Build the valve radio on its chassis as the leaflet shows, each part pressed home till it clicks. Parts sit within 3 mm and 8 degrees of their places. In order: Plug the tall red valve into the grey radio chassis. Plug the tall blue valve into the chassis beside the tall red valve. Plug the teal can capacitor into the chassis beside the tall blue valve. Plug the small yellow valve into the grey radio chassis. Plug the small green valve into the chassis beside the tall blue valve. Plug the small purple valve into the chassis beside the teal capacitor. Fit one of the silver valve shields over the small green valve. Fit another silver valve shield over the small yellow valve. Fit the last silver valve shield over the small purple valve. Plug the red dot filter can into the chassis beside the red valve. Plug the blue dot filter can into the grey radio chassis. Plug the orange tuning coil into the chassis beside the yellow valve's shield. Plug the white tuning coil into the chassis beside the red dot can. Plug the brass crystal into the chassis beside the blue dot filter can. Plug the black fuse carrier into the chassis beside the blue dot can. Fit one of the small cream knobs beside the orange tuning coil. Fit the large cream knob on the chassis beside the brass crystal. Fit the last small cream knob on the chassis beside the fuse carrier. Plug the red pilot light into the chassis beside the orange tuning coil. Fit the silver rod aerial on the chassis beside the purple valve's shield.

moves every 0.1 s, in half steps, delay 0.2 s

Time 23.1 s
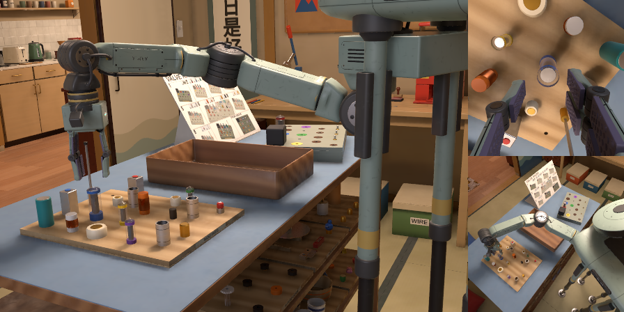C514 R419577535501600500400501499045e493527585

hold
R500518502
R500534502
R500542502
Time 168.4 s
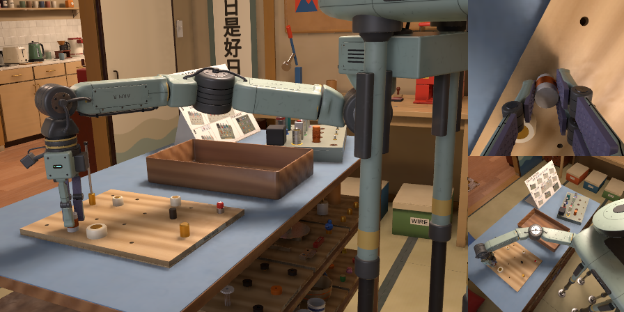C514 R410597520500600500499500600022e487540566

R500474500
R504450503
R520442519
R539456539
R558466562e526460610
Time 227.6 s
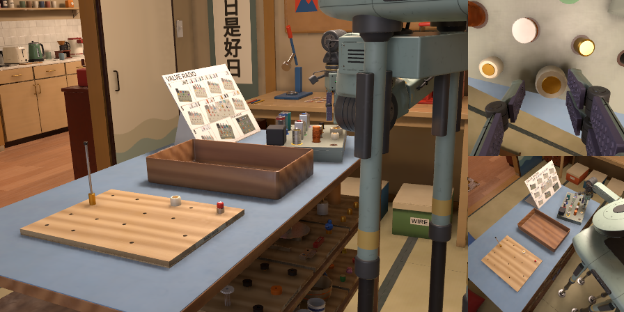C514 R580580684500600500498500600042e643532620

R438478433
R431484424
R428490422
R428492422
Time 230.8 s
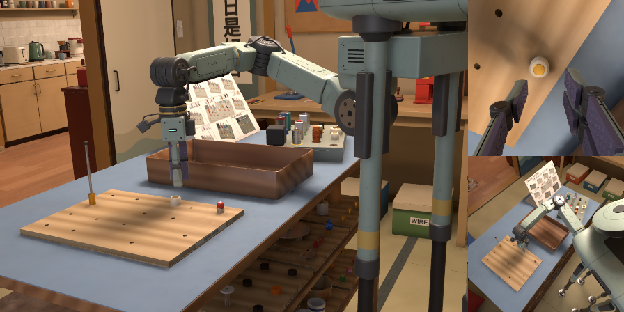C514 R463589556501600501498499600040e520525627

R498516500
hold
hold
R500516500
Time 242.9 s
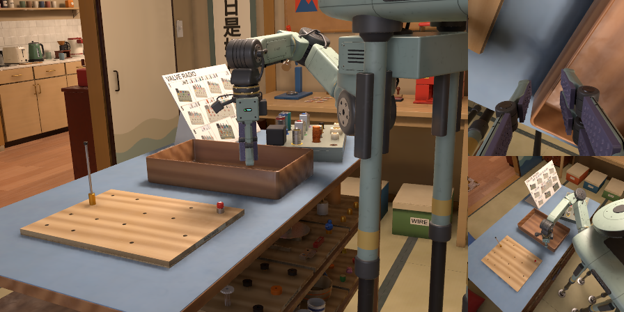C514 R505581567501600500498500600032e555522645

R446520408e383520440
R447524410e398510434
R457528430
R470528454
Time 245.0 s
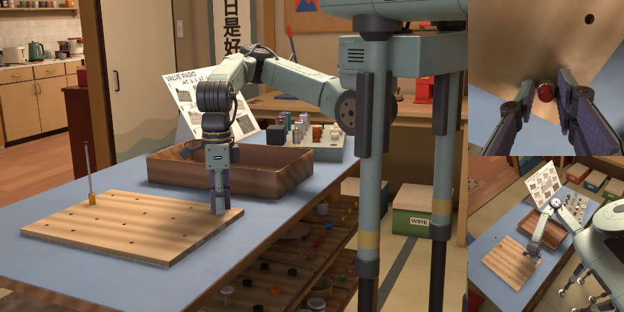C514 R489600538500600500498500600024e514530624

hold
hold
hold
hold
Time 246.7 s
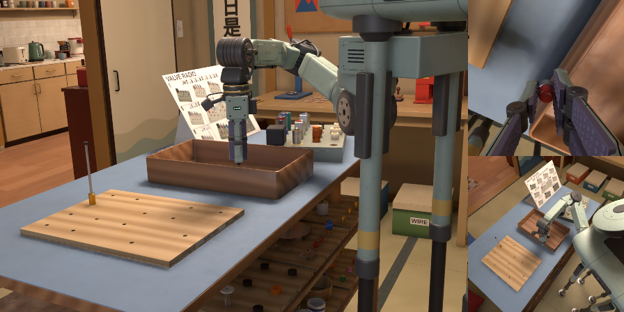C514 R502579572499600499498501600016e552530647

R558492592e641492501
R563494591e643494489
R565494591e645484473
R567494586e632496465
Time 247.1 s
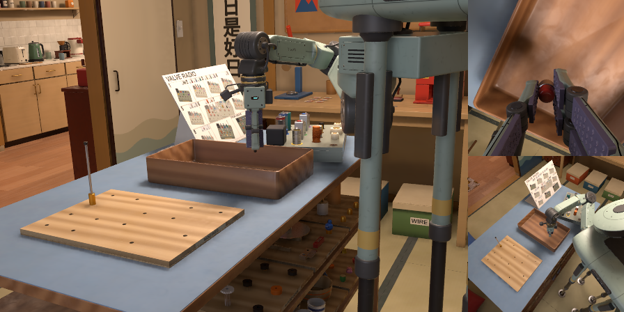C514 R513577593500600500498500600016e581533651

R569494586e627494454
R574496582e622492444
R576496581e613494438
R578498579e602496433
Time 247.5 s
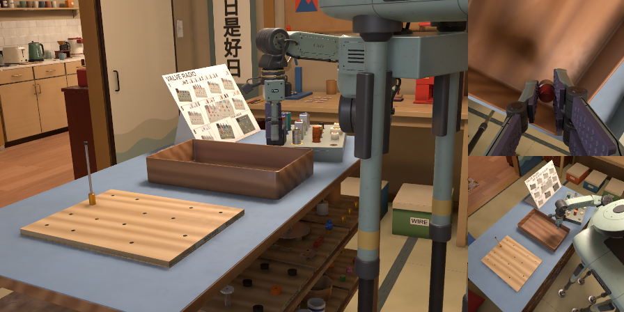C514 R527576611499600500498500600016e610532644

R581500577e590498431
R583500574e582494426
R584502570e570494429
R586506566e559506435
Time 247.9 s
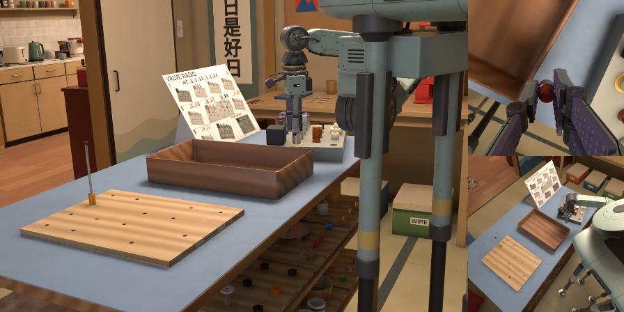C514 R544575628500600500498500600016e633531630

R586510564e553498432
R585518560e544502439
R576526550
R548534531
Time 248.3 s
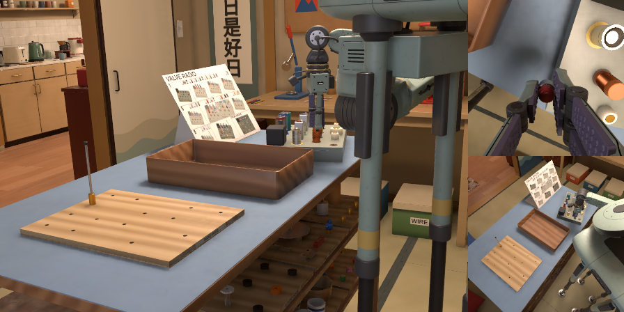C514 R562576643499600500498500600016e647532615

R520538515
R503524504
R498508500
hold
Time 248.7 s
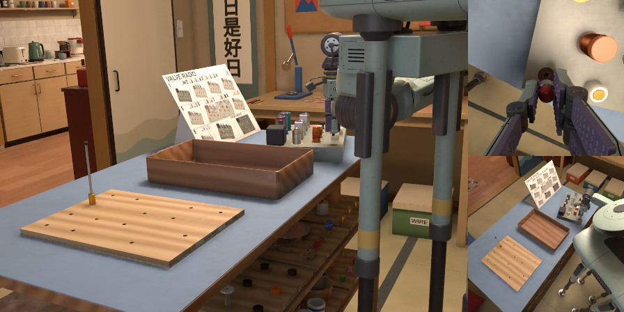C514 R574583650500600500498500600016e652536608

hold
R500514500
R500528498
R500528498
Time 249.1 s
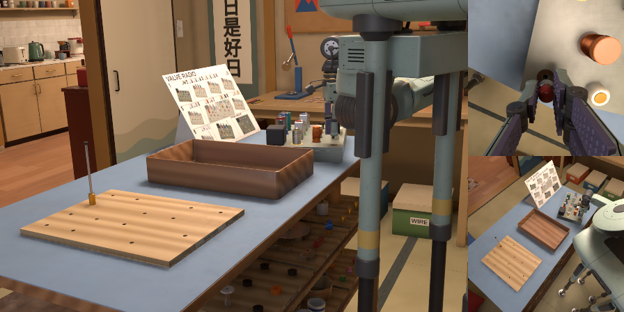C514 R573584650500600500498500600016e652537608

R500524500
R500524500
R500524500
R500514500
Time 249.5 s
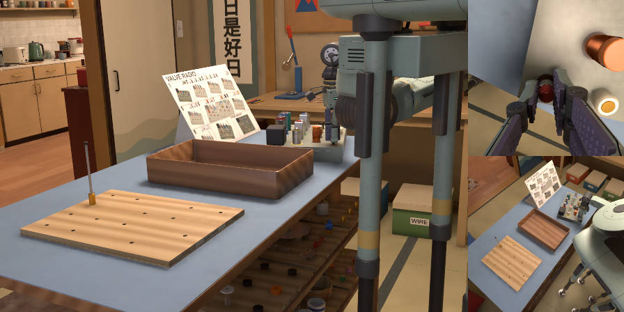C514 R573590650500600500498500600016e653539608

hold
hold
R500504500
R500498500
hold
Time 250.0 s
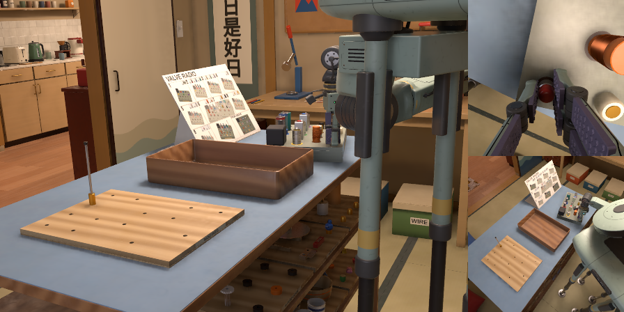C514 R574591650500600500499500600016e653540608

hold
R500498502500500500514
hold
hold
hold
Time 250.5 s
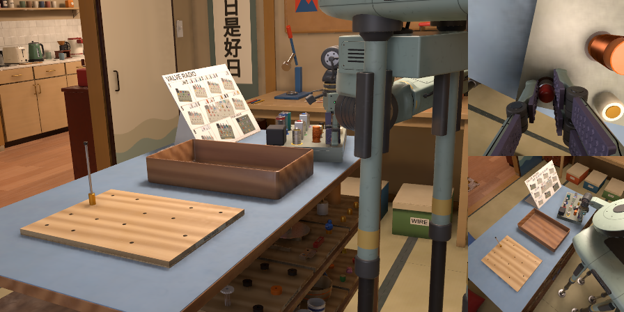C514 R574591650500600500499500600016e653540608

hold
hold
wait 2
R500480500
R498460498
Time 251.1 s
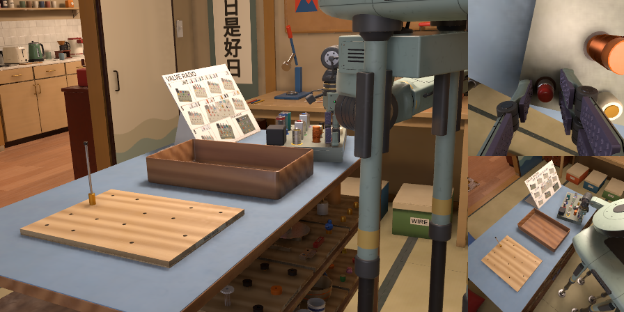C514 R574591650500600500499500600030e653540608

R489458492
R474468484500498500496
R448470469499490496500
R423470455499480492500
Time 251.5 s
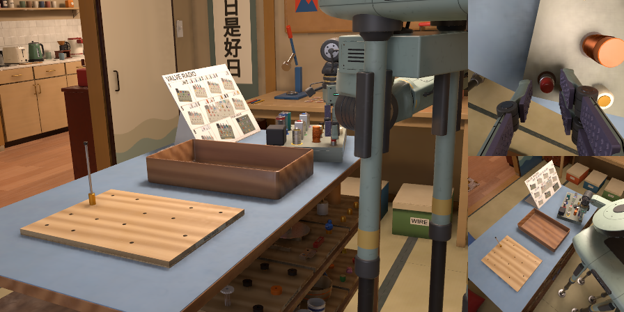C514 R573585649500600500499500600030e652537608

R410474448501476492500
R407476443501474492500
R407478443501474492500
R407480443501472492500
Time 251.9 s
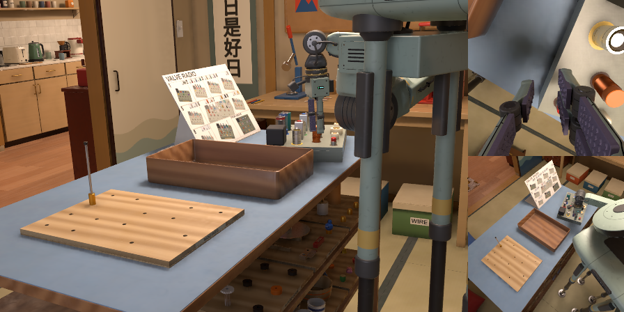C514 R558579641504600501486500599026e643528619

R407484443501472492500
R405484443503472492500e383470559
R405484443503474492500e373488560
R403486443503472494500
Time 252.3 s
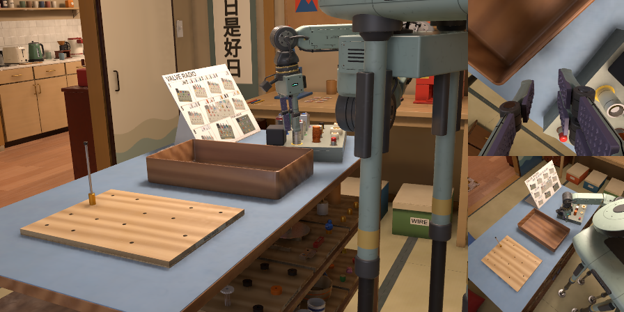C514 R538574629511599504467500594026e622518632

R405486443503472494500e364490536
R405486443503472492500e357500529
R405488443505474493500e359492512
R406488445505474495500
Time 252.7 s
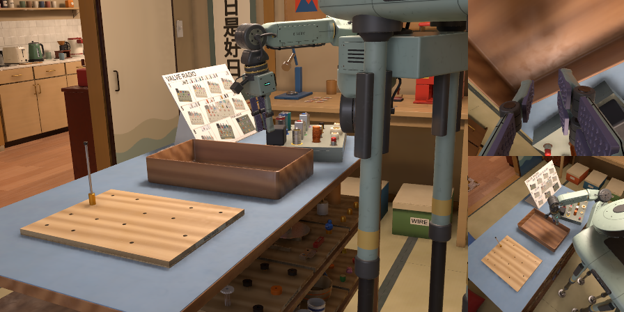C514 R518571616515598509448500586026e593514642

R407486443505472495500
R405488443507472495500
R402490445507472495500
R402488445506472497500
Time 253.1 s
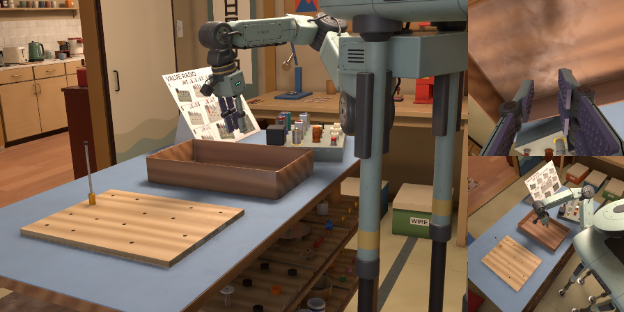C514 R498568604519597516432501574026e564511641

R402488445506472497500
R402488445508472497500
R404488445508472497500
R403488443508472497500
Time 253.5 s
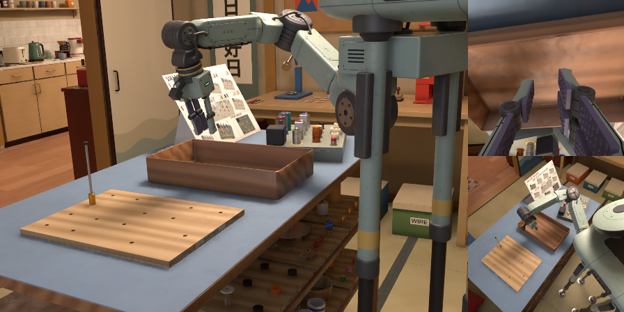C514 R477566592519595525419501559026e538509631

R404488445508472497500
R404488447508472499500
R400488446508470499500
R404490447508472499500
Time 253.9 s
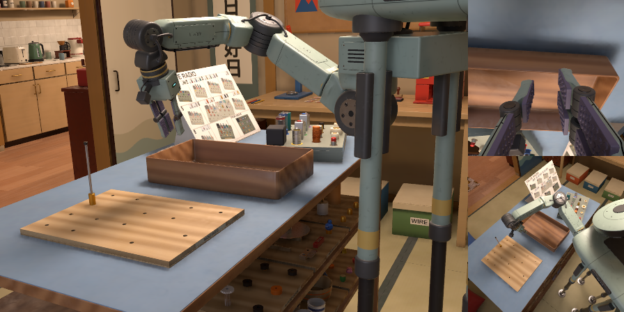C514 R457563580517593534409501541026e517510616

R402490445510472499500e443510400
R404490447510472501500e449510394
R400488446510470501500
R402494449510472501500
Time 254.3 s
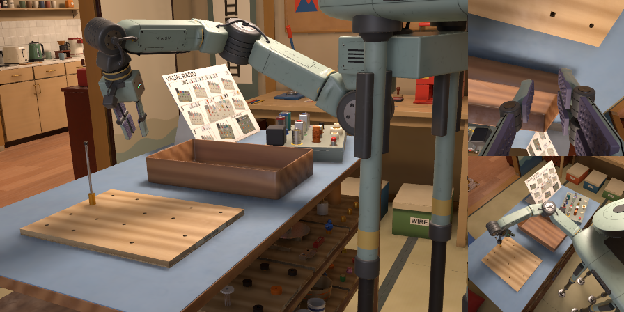C514 R437561568511590542403502522026e502513595

R417508457508476503500
R432524465508482503500
R454546480504490503500
R469564488
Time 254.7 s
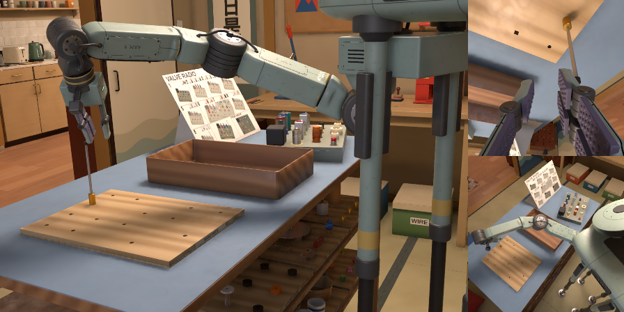C514 R417560556503588548400501503026e493520570

R484566500
R492558501
R498536502
hold
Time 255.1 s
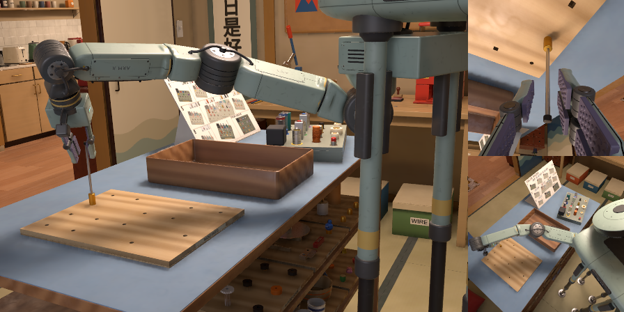C514 R410571552500587550400501499026e490527563

hold
hold
R500526516
R500552532
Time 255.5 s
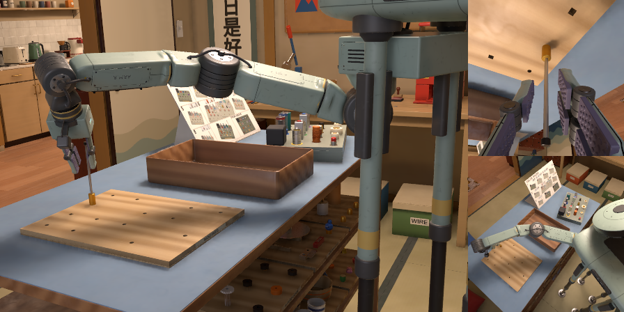C514 R410575552500587550400500499026e489529565

R499566540
R499560536
R499544524
R500528516
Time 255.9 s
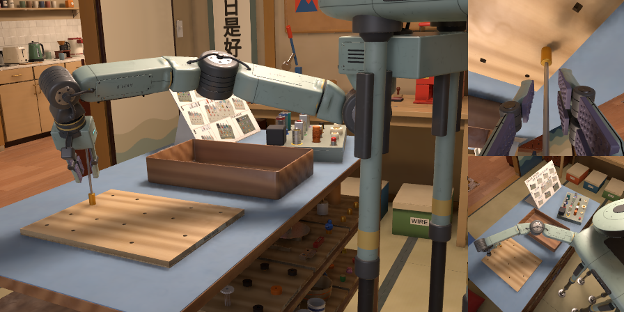C514 R410584558500587550400500499026e489532571

R499512508
hold
hold
R500500500500500500474
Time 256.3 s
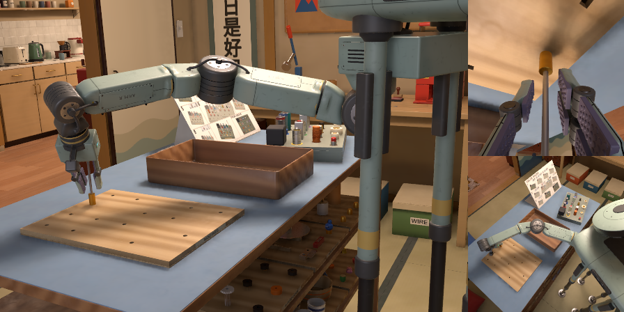C514 R410591562500587550400500499026e489534575

hold
hold
hold
hold
hold
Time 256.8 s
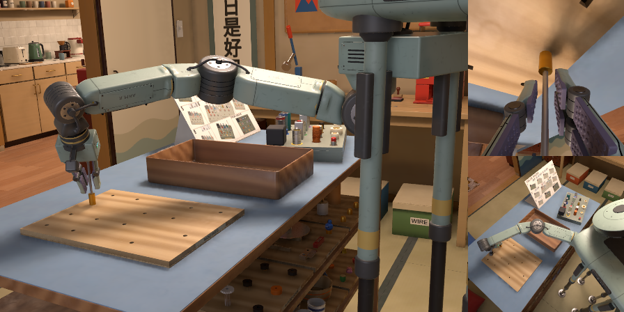C514 R410591562500587550400500499015e489534575

hold
hold
hold
hold
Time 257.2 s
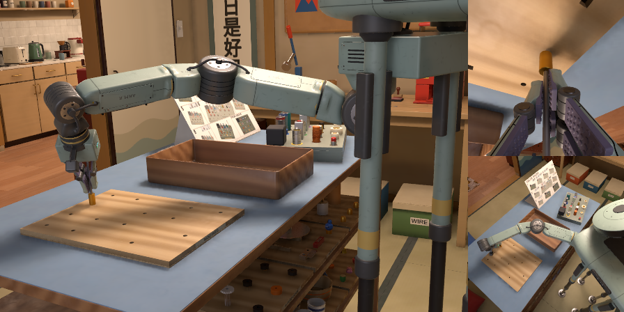C514 R410591562500587550400500499005e489534575

R500474500
R504448503
R518442518
R535454541
R552464565
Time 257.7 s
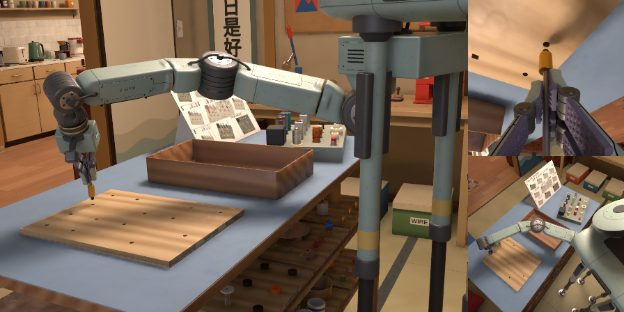C514 R410584562499587550400500499005e489532575

R564468579
R568472584
R570476584
R570480584
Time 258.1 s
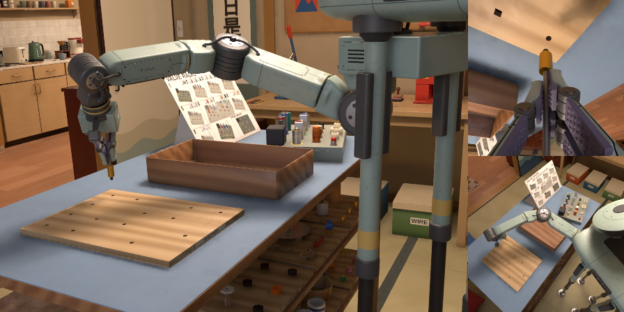C514 R422577576499587550400499498005e497522592

R571480586
R573480588e574478580
R571482586e572494578
R569484586e575494571
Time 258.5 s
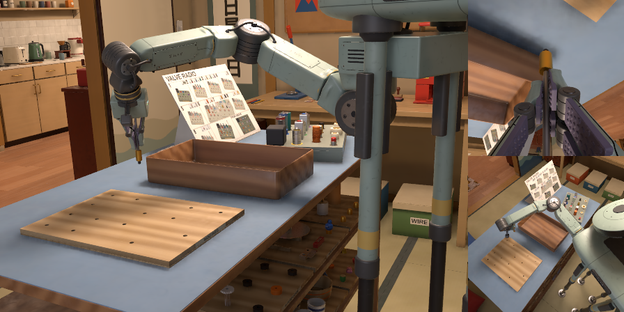C514 R437572594499587550400499498005e511514611

R569484586e578492563
R571484586e580510567
R571484586e582516563
R569486586e586506550
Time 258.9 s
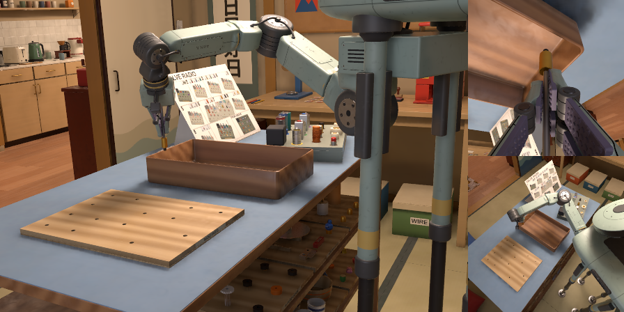C514 R452568612499587550400500498005e528512627

R571484586
R571484586
R571486586
R571486586
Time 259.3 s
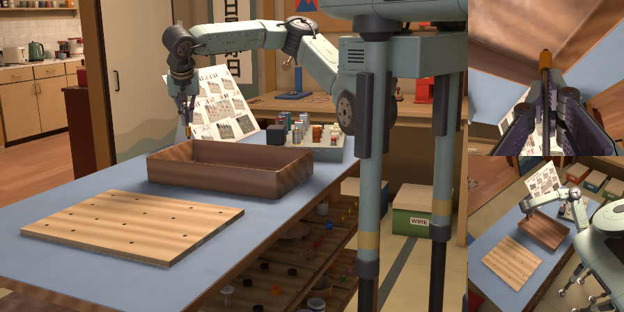C514 R467565631499587550400500499005e547514638

R570486584
R570488584
R569488586
R571488586e584514507
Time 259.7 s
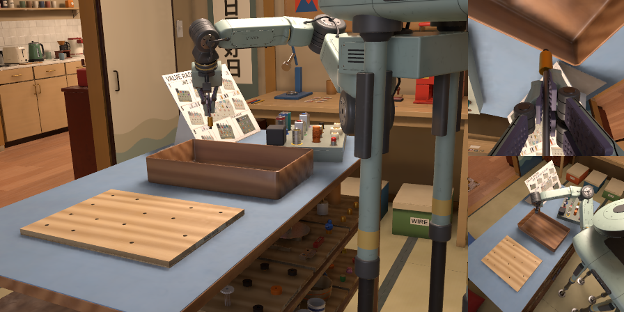C514 R482562649499587550400500499005e567513643

R571488586e580516503
R571490586e577516498
R570490584e571516495
R571492586
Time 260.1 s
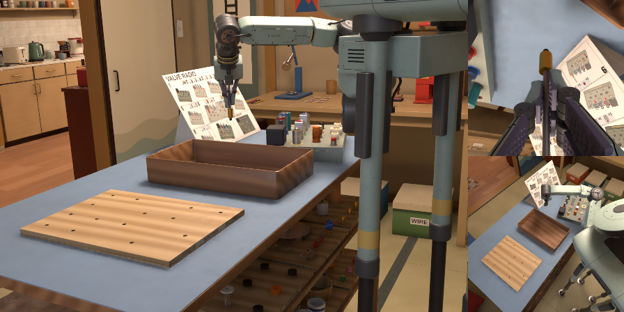C514 R497560667499587549400500499005e585516644

R571494586
R571496586502500500500
R571498586
R571500586
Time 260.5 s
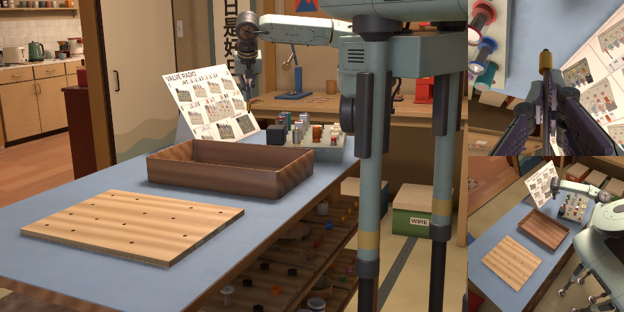C514 R512558686499587549400500499005e599519643

R572502584
R570508584
R570512584
R570520584
